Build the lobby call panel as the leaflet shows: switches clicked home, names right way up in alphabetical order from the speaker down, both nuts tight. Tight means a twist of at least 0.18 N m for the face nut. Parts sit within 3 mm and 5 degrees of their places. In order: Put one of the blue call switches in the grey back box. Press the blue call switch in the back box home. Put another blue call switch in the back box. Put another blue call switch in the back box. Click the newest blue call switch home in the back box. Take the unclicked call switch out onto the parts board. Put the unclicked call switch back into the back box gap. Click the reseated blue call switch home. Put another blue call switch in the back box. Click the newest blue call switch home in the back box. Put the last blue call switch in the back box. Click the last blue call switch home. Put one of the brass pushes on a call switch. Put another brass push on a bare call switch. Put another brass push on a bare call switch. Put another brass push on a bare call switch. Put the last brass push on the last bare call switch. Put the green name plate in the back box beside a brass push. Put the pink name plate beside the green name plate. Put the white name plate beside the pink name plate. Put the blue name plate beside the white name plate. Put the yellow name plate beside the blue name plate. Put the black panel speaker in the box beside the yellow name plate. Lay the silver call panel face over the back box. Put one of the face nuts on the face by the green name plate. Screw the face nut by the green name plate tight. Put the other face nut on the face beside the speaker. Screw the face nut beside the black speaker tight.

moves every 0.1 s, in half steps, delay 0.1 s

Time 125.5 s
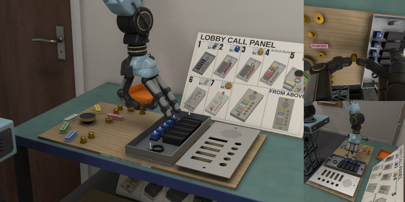C521 R494624559507600495589491454009t500482658i530606671m500514660r470606671e426467514

R604504528
R581506525502500500500i500499500
R554506518
R531508508
R510506503
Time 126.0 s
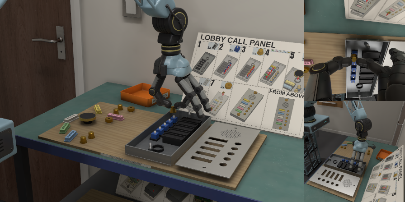C521 R516625565506600496589493454009t500482658i530605671m500514660r470605671e441478517

R502502502
hold
hold
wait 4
R498502496
R495506493
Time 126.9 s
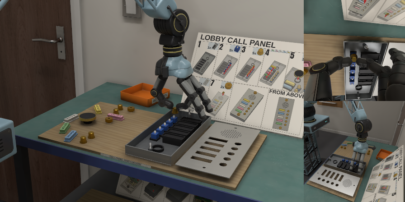C521 R517626565507600497589493454009t500482658i530605671m500514660r470605671e442479517

R495506493
R498506496
R500506496
hold
R500504498
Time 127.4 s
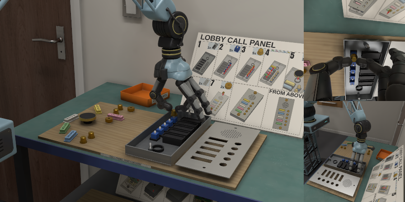C521 R516627564507600497589493454009t500482658i530605671m500514660r470605671e443479517

R498504498
hold
R500502498
R500504500
R500504502
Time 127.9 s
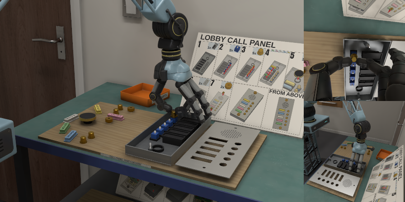C521 R516628563507600497589493454009t500482658i530605671m500514660r470605671e443479517

R500502502
hold
hold
R500502500t500501499m500498499
Rt500500501m500499500
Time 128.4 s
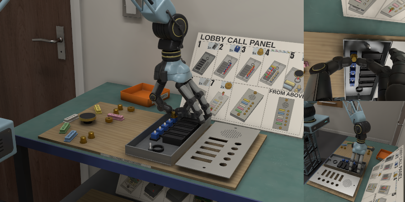C521 R516629564507600497589493454009t500482658i530605671m500514660r470605671e443479517

R500502500t500499500m500501500
hold
R500496500t500498500m500502500
R498488500t500498500m500502500
R487482506i500510494m500503500r500509494
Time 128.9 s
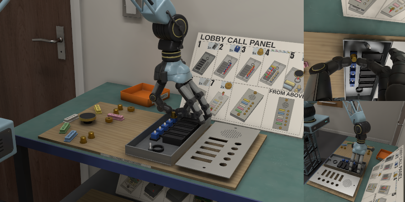C521 R516629564506600497589493454011t500481658i530605671m500515660r470605671e443480517

R469482512i500512492r500514490
R446484524i500513492r500515490
R428488535i500510493r500511492
R412496540498500498500i500508494r500507495
R406498543i500505496r500503497
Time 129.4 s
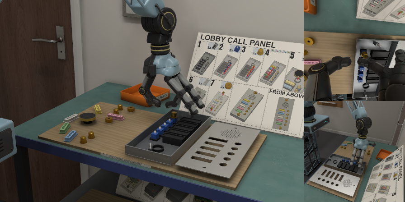C521 R505625569507600497589493454015t500480658i530619662m500518660r470621660e435475519

R402500544500500498500i500504497r500502498
R404500543500500498500r500502498
R406506541r500505496
R414510540498500500500i500501499
R431516530r500503497
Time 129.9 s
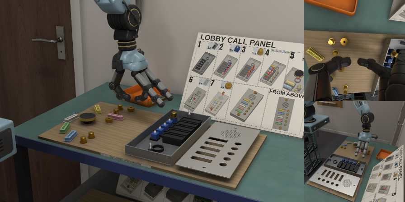C521 R482625580509600496588490454015t500479658i530624658m500518660r470622660e419473525

R450520522500500500500r500500499
R473518513
R491512505500500500500i500502498e503506506
R498506502r500501500e506502501
Re504500500
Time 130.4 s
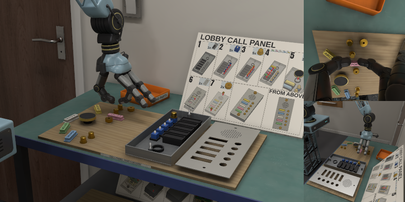C521 R468630587509599495588490454015t500479658i530623658m500518660r470624657e413475529

R500500500
hold
Ri500503497
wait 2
R498504498
R498508498
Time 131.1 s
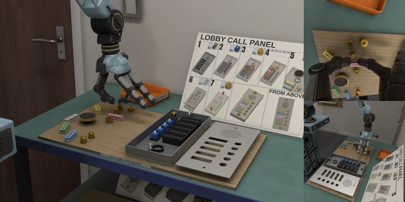C521 R468630587509599495588490454015t500479658i530622659m500518660r470625657e414475529

R498514498
R498518498
R498520498
R500520498
R500514500
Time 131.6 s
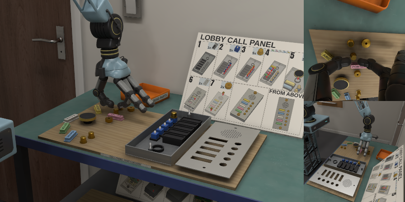C521 R468634587509599495588490454015t500479658i530622659m500518660r470625657e414477531

R500508500
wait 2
R500500500
hold
Rt500502500i500502498m500498500
Rt500505500m500495500
hold
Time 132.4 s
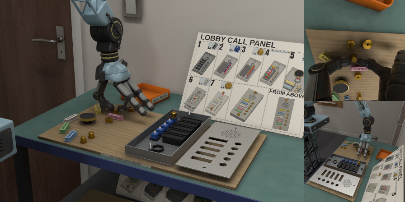C521 R468636587509599495588490454014t500480658i530622659m500518660r470625657e414478532

Rt500505500m500495500
Rt500500499m500498498
Rt500501498i500499500m500496497r500496503
Ri500497503r500493506
R500494500t500503498i500496503m500495498r500492506
R502484498t500503499i500497502r500492506
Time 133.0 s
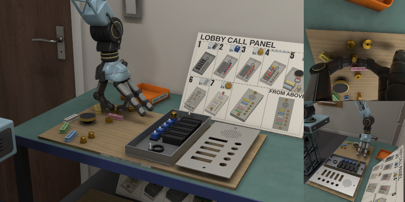C521 R468636587509599495588490454010t500482658i530618663m500515660r470621660e414478532

R511468493r500492506
R524456485i500495504r500492505
R545448473i500494504r500492505
R562448463
R575460453500500502500i500499500r500496502
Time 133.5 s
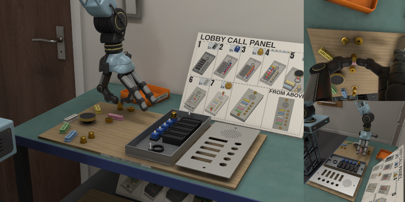C521 R473627583509599495588490454009t500482658i530613667m500515660r470609669e415473526

R585474448i500498501
R592488443500500502500i500496502
R596498442500500502500
R594504443500500502500
R586510448e561512475
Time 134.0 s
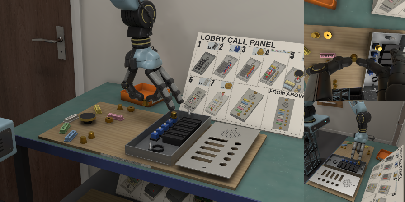C521 R496621568508600496588491454009t500482658i530607670m500515660r470605671e428470517

R570514458502500500500e552514480
R553520468
R528518483500500500500
R511512493
R504506498
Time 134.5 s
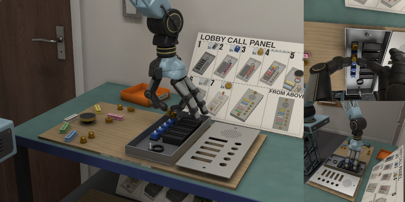C521 R512625558506600497589493454009t500482658i530606670m500515660r470605671e440474513

hold
hold
hold
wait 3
R498504498
R496508496
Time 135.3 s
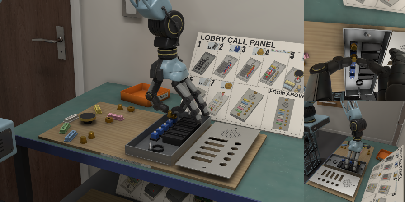C521 R513626557507600497589493454009t500482658i530606670m500515660r470605671e440474513

R498508496
R498506496
R498504496
R500504496
hold
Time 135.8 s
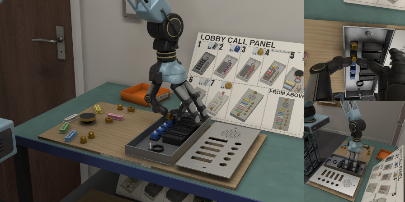C521 R512627556507600496589493454009t500482658i530606670m500515660r470605671e441475514

R500502498
R498502500
R500504500
R500504500
R500504500
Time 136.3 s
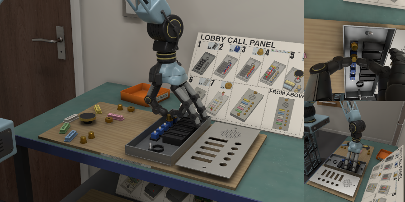C521 R512629556507600496589493454009t500482658i530606670m500515660r470605671e441475514

hold
hold
hold
R500502500t500501499m500498499
Rt500501500m500499500
Rt500499500m500501500
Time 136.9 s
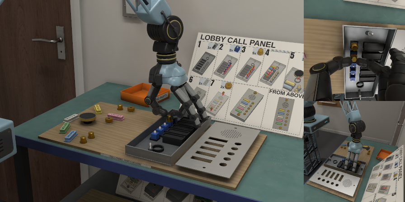C521 R512629556507600497589493454009t500482658i530606670m500515660r470605671e441476514

Rm500501500
R500496500t500498500m500502500
R496490498t500497500i500503498m500503500r500504498
R481482494i500511493r500511493
R460480487500500498500i500513491r500513492
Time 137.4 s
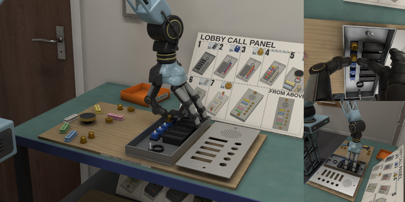C521 R512629556507600497589493454012t500481658i530606670m500516660r470605671e441475514

R433484480i500513491r500512491
R410490472i500509493r500510493
R397496466i500506495r500507494
R391500462498500498500i500503497
R387500463i500502498
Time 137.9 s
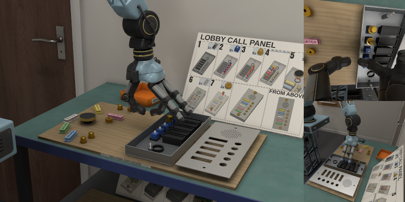C521 R492625550508600497588492454016t500479658i530622659m500518660r470622659e428465509

R387500465
R391504464
R400510467498500500500
R418516473
R439522481
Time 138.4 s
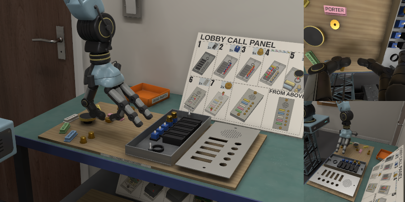C521 R463626541509599496588490454016t500479658i530624657m500518660r470624657e411457505

R466520488
R485514496
R496508498
hold
R500500500
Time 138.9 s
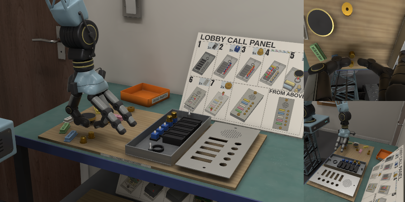C521 R453630539509599495588490454016t500479658i530624657m500518660r470624657e408458507

hold
hold
hold
R498504500500504500500
R496508500500508500500
R496514500500510500500
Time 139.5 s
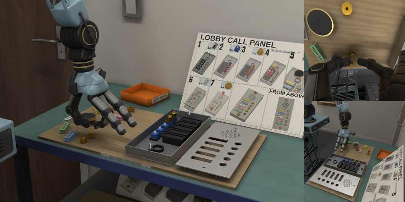C521 R453631539509599495588490453016t500479658i530624657m500518660r470624657e408458508

R496518500500510500500
R498520500500508500500
R498520500
R500514500
R500508500
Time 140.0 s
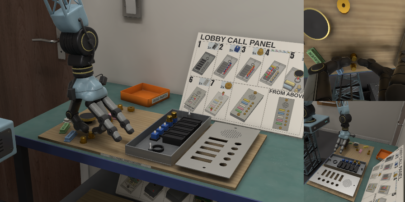C521 R452635539509599494584490447016t500479658i530624657m500518660r470624657e409461512

hold
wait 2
Rt500504500m500496500
Rt500505500m500495500
Rt500505500m500495500
Rt500500499m500499499
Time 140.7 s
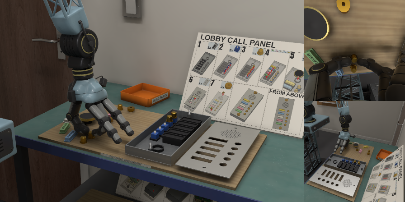C521 R452636539509599495584490447013t500480658i530624657m500517660r470624657e410461513

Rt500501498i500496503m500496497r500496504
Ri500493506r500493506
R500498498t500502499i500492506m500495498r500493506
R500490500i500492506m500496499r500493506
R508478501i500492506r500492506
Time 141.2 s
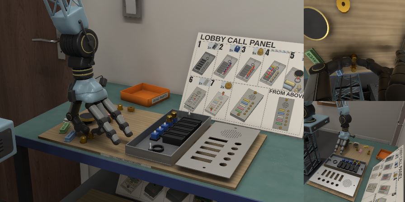C521 R452636539509599495584490447010t500481657i530617663m500515659r470618663e409461513

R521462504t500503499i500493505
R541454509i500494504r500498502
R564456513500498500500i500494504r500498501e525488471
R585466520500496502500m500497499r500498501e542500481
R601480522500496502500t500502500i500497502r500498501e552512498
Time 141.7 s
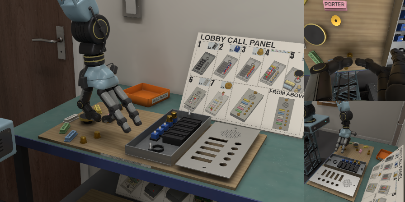C521 R463626541509600495585490448005t500484657i530608669m500512659r470611668e410457506

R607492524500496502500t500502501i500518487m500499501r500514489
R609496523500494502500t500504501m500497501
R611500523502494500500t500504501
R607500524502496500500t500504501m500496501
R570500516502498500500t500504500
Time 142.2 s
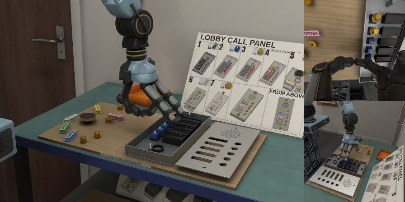C521 R493624547507600496587492452000t500487658i530624658m500509660r470624658e427463508

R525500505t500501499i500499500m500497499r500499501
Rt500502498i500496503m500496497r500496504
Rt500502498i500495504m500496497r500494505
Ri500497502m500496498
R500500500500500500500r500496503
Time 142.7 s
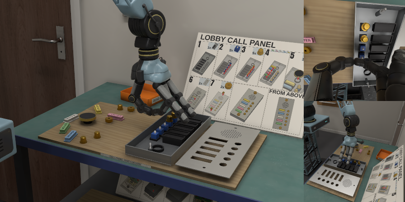C521 R499624548507600496588492452000t500488658i530616664m500508660r470620661e432466508

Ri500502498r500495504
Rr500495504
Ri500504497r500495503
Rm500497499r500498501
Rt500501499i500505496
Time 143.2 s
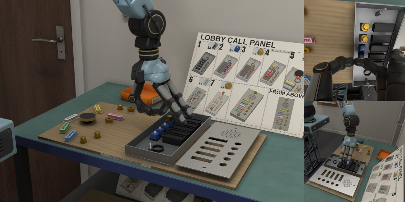C521 R499624548507600496588492452000t500488658i530612667m500508660r470613667e432466508

R498494498t500499499i500505496m500501499r500504497
R492490497t500494500i500505496m500507500r500508494
R473488493500500498500t500491501i500512489m500511500r500511491
R452488489498500496500t500492500
R428490484498498496500
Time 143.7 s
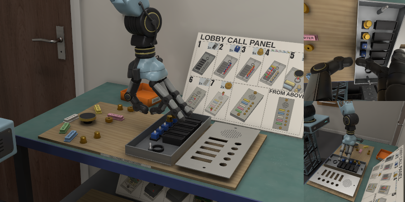C521 R495622547508600496588491452009t500483658i530617664m500515660r470621660e429465507

R409496478497498494500i500506494m500502500
R405500477497500494500i500503497
R403504477495498495500
R411516478495498495500i500503497
R421526481i500507494
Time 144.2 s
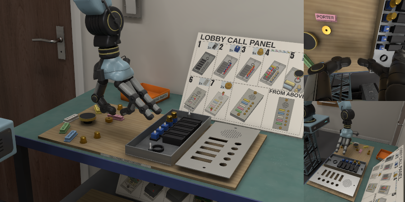C521 R471622542513599494588486454016t500479657i530618663m500518660r470624657e412457505

R440534487498500498500
R461534491498500498500
R477526495i500503497
R490516497
hold
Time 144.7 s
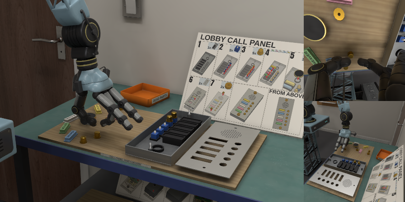C521 R458629539515599492587483454016t500479657i530624658m500518660r470624657e405459511

R500502500i500503497
hold
hold
R500500500
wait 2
R498504500
R496508498
